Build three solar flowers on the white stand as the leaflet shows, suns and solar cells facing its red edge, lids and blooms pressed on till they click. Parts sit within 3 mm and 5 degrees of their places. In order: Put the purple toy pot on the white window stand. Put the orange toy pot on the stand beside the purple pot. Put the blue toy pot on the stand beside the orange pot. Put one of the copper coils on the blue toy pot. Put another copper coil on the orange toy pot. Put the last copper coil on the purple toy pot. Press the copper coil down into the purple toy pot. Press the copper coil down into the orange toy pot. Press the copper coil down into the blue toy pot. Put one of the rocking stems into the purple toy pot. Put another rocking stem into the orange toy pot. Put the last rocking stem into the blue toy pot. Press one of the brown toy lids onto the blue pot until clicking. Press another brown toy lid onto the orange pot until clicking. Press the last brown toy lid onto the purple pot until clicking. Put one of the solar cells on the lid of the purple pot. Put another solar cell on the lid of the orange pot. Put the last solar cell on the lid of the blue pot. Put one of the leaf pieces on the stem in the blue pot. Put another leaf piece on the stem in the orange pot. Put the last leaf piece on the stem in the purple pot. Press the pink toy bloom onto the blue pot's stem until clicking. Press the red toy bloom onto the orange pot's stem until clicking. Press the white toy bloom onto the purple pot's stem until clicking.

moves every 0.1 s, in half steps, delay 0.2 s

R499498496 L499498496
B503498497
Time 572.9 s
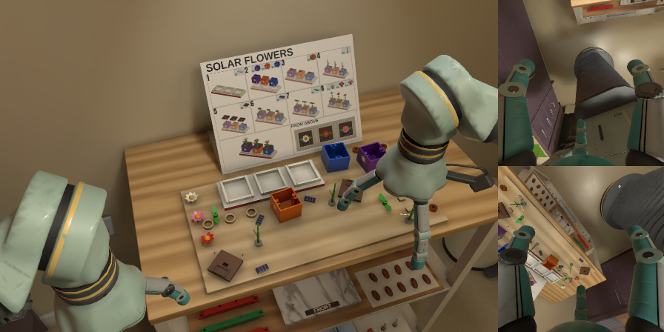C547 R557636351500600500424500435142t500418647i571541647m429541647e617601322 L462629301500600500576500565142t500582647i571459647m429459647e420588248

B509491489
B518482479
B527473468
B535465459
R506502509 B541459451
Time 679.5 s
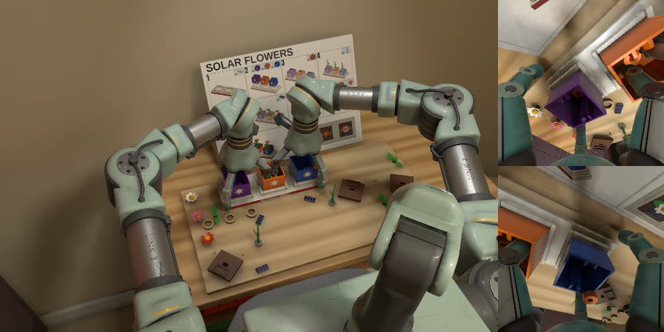C547 R531701438500600500598500521125t500428646i560534647m440535647e594632408 L491700425495600499599505512124t500572647i560466647m440466647e450634370

Rt500499499
Lt500499500
R500498498t500501500 L503498491
Lt500499500
Rt500502501 Lt500499500
Rt500503501 Lt500499500
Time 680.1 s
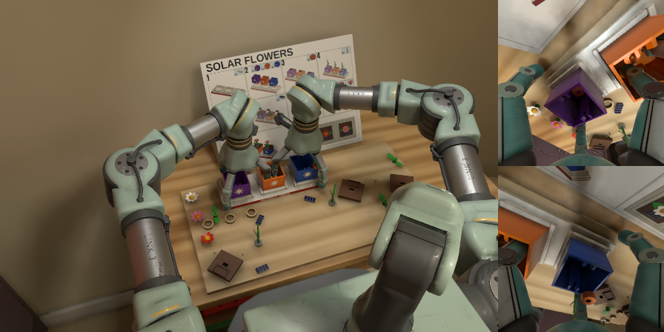C547 R531701439500600500597500522125t500427646i560534647m440535647e595632408 L491700424495600499599505513124t500571646i560466647m440466647e449634369

hold
R500498498t500503501
hold
hold
Rt500502500
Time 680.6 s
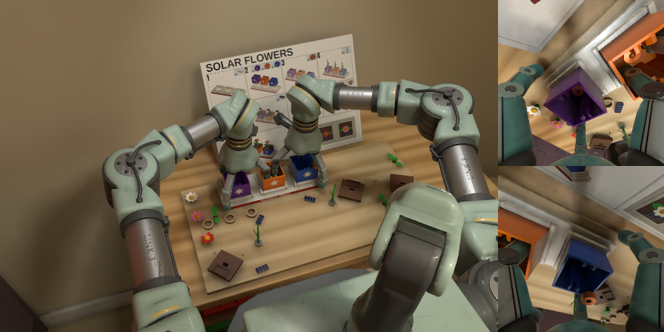C547 R531701439500600500598500522124t500429647i560534647m440535647e594632408 L491700424495600499599505513122t500569647i560466647m440466647e449634369

R500496498 L503496495
R499490496t500502500 L503490495
R499480496t500502500 L503480495
R499472494t500501500 L504470497t500502500
R499460494 L502460500
R499448492t500499500 L502450500
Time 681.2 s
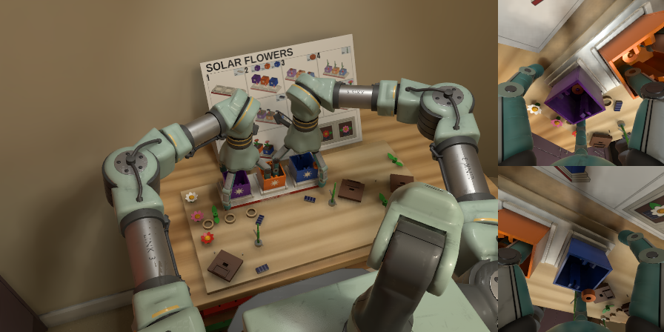C547 R531699439500600500598500522122t500432647i560534647m440535647e594631408 L491699424495600499599505512122t500569647i560466647m440466647e449633369

R499440494 L500442500
R499442494e491478497 L500442498
R499454496t500499500 L499456496t500499500
L499474496
hold
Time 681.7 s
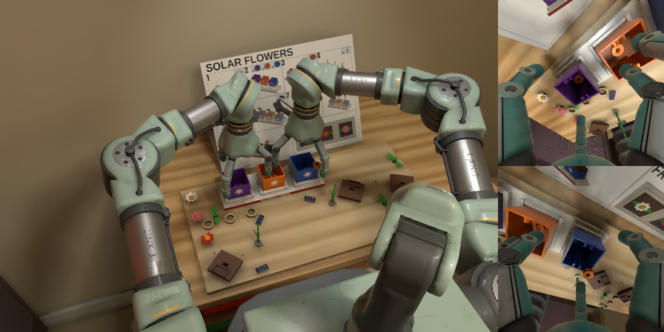C547 R531689438500600500598500522123t500431647i560534647m440535647e594625407 L491688424495600500599505512123t500570647i560466647m440466647e451627369

R500496498
hold
hold
R508496499500498500500 L511496494500492500500
R519494503500494500500 L527494489500480498500
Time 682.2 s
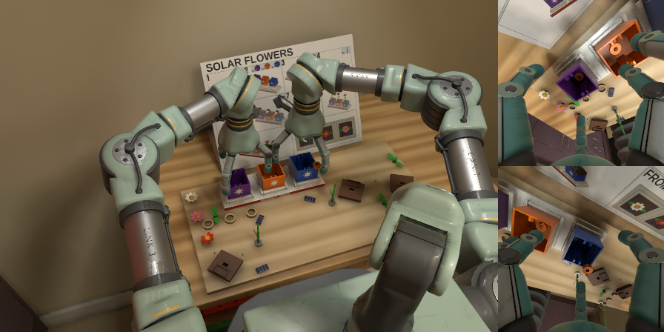C547 R531687438500600500598500522123t500431647i560534647m440535647e594624407 L491686424495600499599505512123t500570647i560466647m440466647e451625369

R536492508500490500500 L552492483500460498500e526514512
R549490512500486500500 L571490476502444500500e535516516
R562492516500484500500 L588492471502432500500
R566492519500482500500 L596492470502426500500
R568494519500480500500 L600496467500424498500
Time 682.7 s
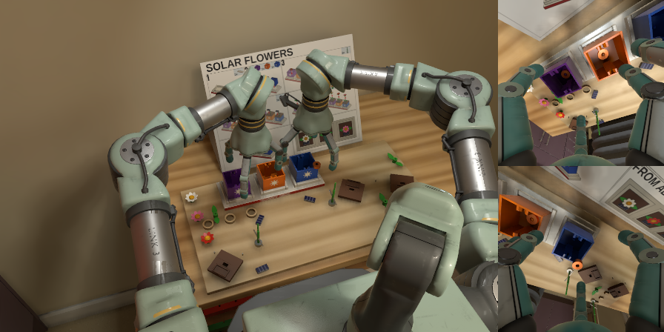C547 R537686440500600500596500528123t500431647i560534647m440535647e598624406 L500685422496600499593504536123t500570647i560466647m440466647e454626370

R568494519500480500500 L598496467500424500500
R566496517500480500500 L594498468500426500500
R562498516500482500500 L586500471500430500500
R547500512500486500500 L571500476500444498500
R534502508502490498500 L550502481500460498500
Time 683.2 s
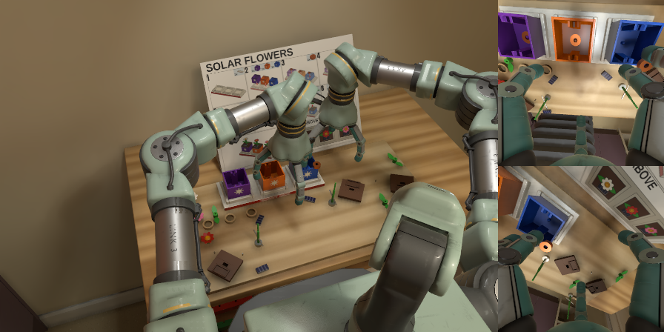C547 R552685445500600500591500542123t500431647i560534647m440535647e609623404 L522685415497600497560504580123t500570647i560466647m440466647e466628374

L525500490500478500500
L509500494500490500500
R500496498500500500500
hold
hold
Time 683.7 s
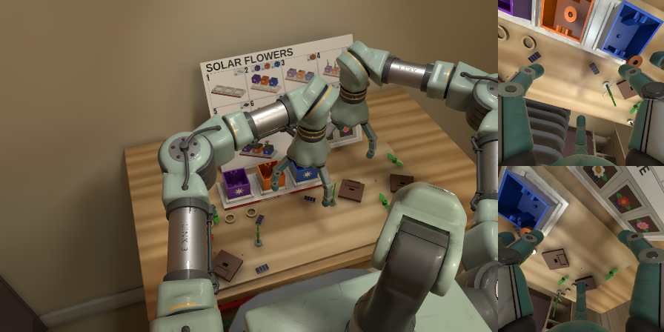C547 R558686446500600500588499547123t500431647i560534647m440535647e613623403 L530685413498600496539504592123t500570647i560466647m440466647e473630375

hold
hold
hold
R497504496 L497504496
R497510494 L497510496
R499516494 L497516496
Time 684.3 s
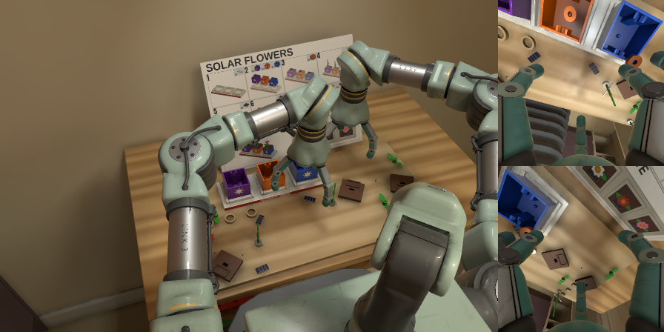C547 R558686446500600500588500547123t500431647i560534647m440535647e614623403 L530685413498600496539504592123t500570647i560466647m440466647e473631375

R499516496 L497518496
R499514496 L497514496
R499510494 L498510498
R497504492 L500504500500500500500
R496498490 L502500502
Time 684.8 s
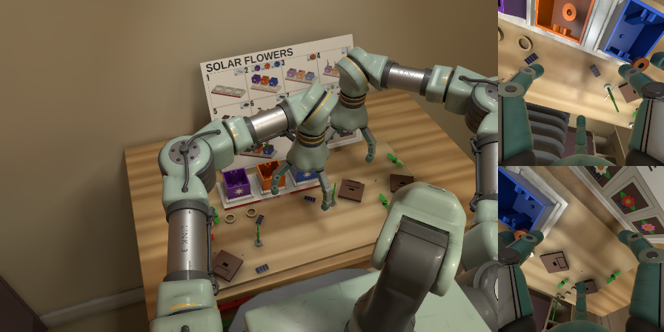C547 R558690446500600500588500547123t500431647i560534647m440535647e614625403 L530689413498600496539504592123t500570647i560466647m440466647e472633375

R494496491 L505498503
R494496491 L503496504
hold
hold
Lt500503499
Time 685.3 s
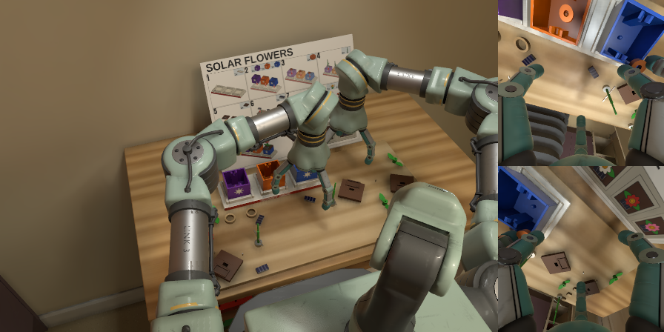C547 R557690445500600500588500547122t500432647i560534647m440535647e614625403 L531690414498600496539504592121t500567647i560466647m440466647e474633376

hold
Rt500497500 Lt500504499
Rt500496499
Lt500505499
Rt500495499
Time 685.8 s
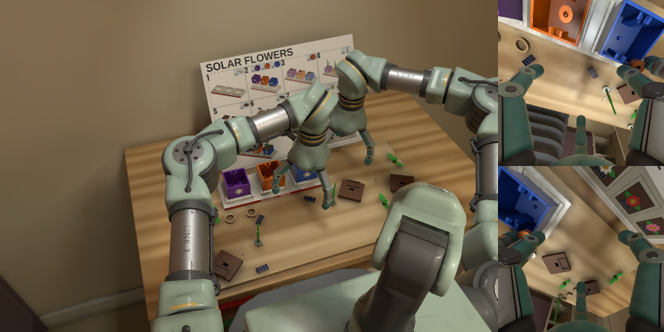C547 R557690445500600500588500547122t500433647i560534647m440535647e614625403 L531690414498600496539504592121t500567647i560466647m440466647e474633376

R499492496 L500494498t500506499
R499488496t500495499 L500488498
R497482494t500495499 L500482498
R495480495t500494499 L498480498t500506499
R488484498 L489484504t500507499
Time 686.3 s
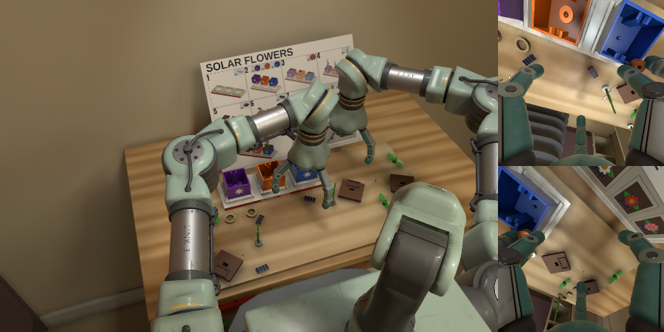C547 R557689445500600500589500547122t500432647i560534647m440535647e614624403 L531688414498600496539504592121t500568647i560466647m440466647e474632375

R478490504 L477490510
R469494509t500493499 L466496516
R464496512t500493498 L463498519t500507499
R467496510 L465498518t500507499
R471496507t500493498 L472496515t500507499
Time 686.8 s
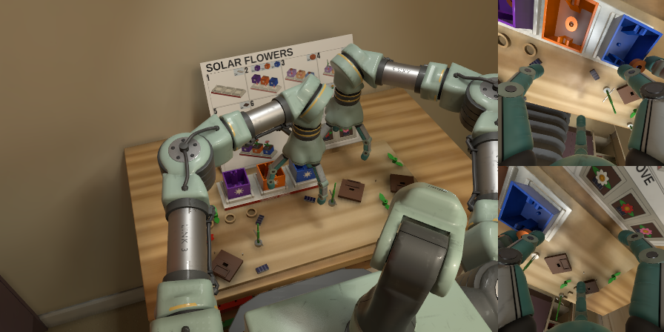C547 R553687447500600500589500546122t500432647i560534647m440535647e609624404 L526687416498600496539505592122t500569647i560466647m440466647e472631375

R482496501 L483496509
Rt500492498 Lt500507498
hold
Lt500508498
hold
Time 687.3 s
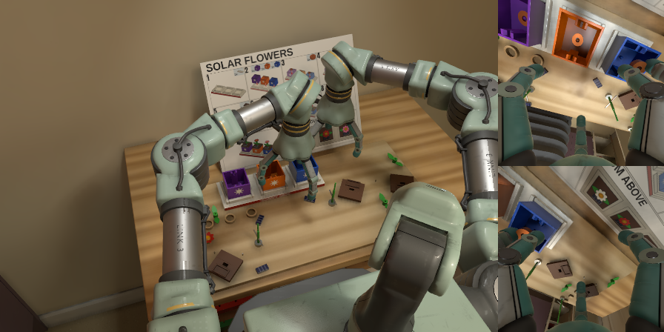C547 R550687449500600500589500546122t500432647i560534647m440535647e606624405 L523687418498600496539505592122t500568647i560466647m440466647e470631375

Rt500492499
Lt500509498
Rt500491499
Rt500491498
hold
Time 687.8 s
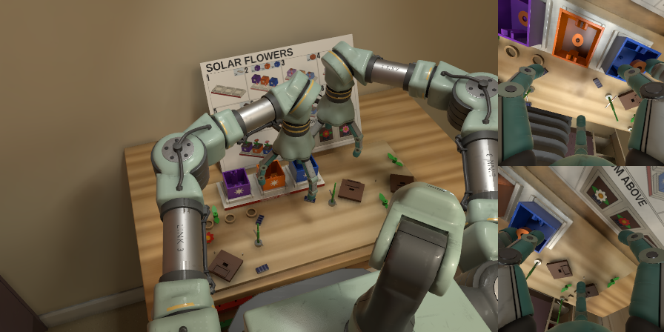C547 R550687449500600500589499546122t500431647i560534647m440535647e606624405 L523687418498600496539505592122t500569647i560466647m440466647e470630375

hold
R495498493 L500498498t500510497
R497500492t500491497 L500502498
R497508492 L502510498
R496518490 L502518498
R496528490 L502528498
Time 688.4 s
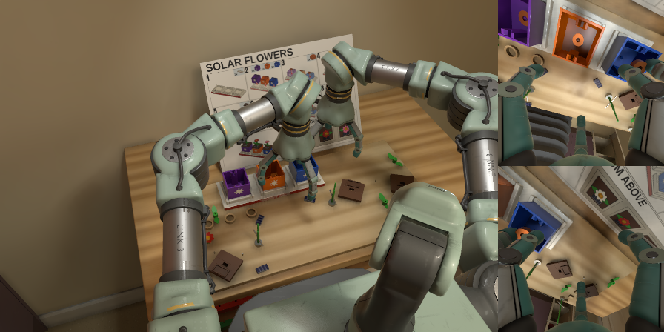C547 R550688449500600500589499546123t500431647i560534647m440535647e606624405 L523687418498600496539505592122t500569647i560466647m440466647e470631375

R496534490 L500534498e505534505
R495536493t500490498 L500538500e503538504
R495536493 L500536500
R495530495 L502530500
R495524493 L502524498
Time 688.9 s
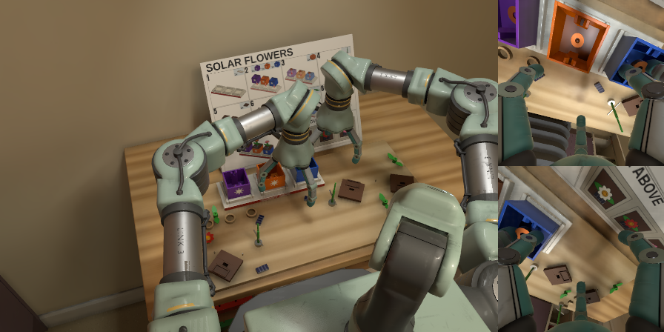C547 R550695449500600500589500546123t500431646i560534647m440535647e606628406 L523694418498600495539505592122t500569646i560466647m440466647e469637375

R497518492t500490498 L502518498
R497514492 L502514498
R495510493 L500510500
R495508493 L500508500
hold
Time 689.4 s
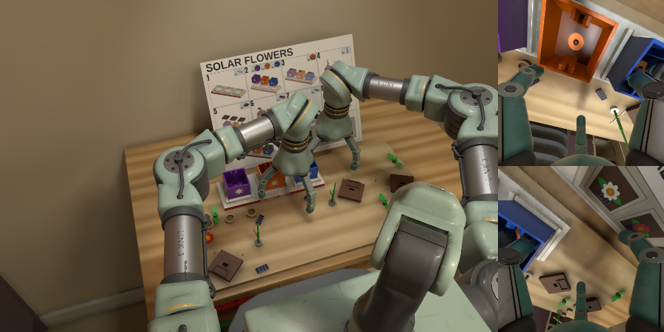C547 R551700449500600500589499546123t500430647i560534647m440535647e606631406 L523699418498600496539505592122t500569646i560466647m440466647e469640375

Lt500510498
hold
hold
R495496495t500491498 L502498498
hold
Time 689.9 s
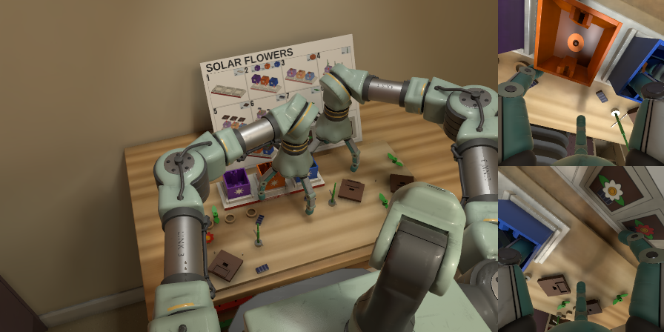C547 R551701449500600500589499546123t500430647i560534647m440535647e606632406 L523700418498600496539505592123t500570646i560466647m440466647e469640375

R495498497 L501498496t500509498
R495498497t500492498 L499498494
R498498498 L499498494
R498496498 L499498494
R498496500t500494498 L499498494t500506498
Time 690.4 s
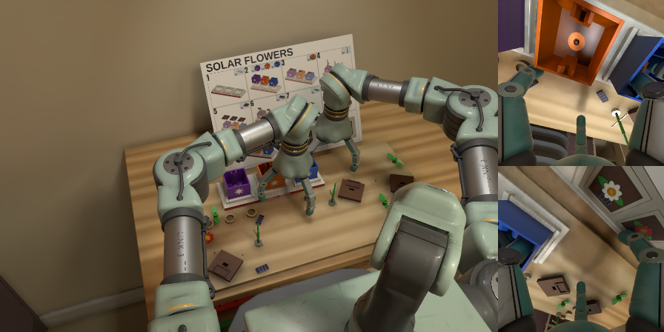C547 R551701449500600500589500546124t500429647i560534647m440535647e606632406 L523700417498600496539505592124t500571646i560466647m440466647e469641375

R498498500 L499498494t500505499
Rt500496499 Lt500504499
Rt500498499 Lt500502499
Rt500499500 L497496496t500501500
Lt500501500
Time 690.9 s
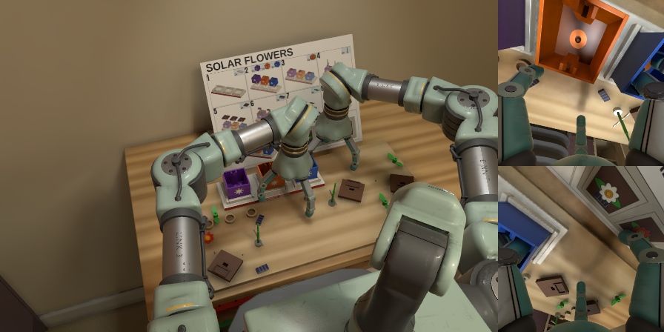C547 R551701450500600500588500547126t500426646i560534647m440535647e606632406 L522700417498600496539504592126t500574646i560466647m440466647e468641375

Rt500500501 Lt500499500
Rt500501500 L499498496t500498500
Lt500497500
R500496498t500503500 Lt500497501
hold
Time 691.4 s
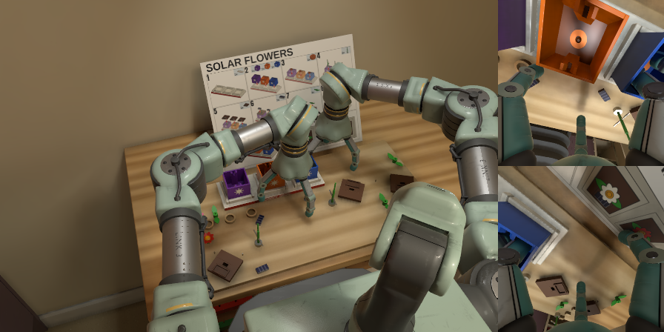C547 R550701450500600500588500547125t500427646i560534647m440535647e606632406 L522700416498600496539504592125t500573646i560466647m440466647e468641375

Rt500502501
Lt500499500
hold
Rt500501500 Lt500499500
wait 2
R499492496 L498492498
R499484496 L498484498
R499474494 L500474498
R499466494 L500466498
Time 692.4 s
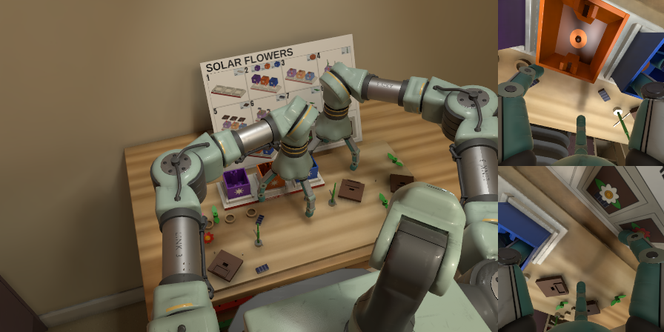C547 R551701450500600500588500547123t500431647i560534647m440535647e606631406 L522700417498600496539504592123t500570647i560466647m440466647e468640375

R497454492 L500454500
R497444492 L500444500
R497440494 L500442500
R499448496 L500448498
R499464496 L499466496
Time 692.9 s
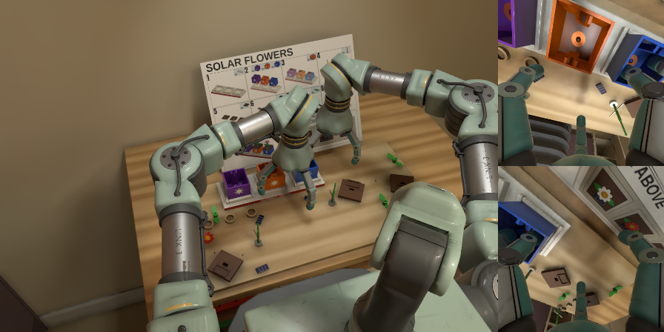C547 R550694449500600500588500547123t500431647i560534647m440535647e606627406 L522693417498600496539504592122t500569647i560466647m440466647e468635375

L499480496
hold
hold
hold
R509494484t500504500i497498500m503498500 L491498483t500496500i498501499m502501499
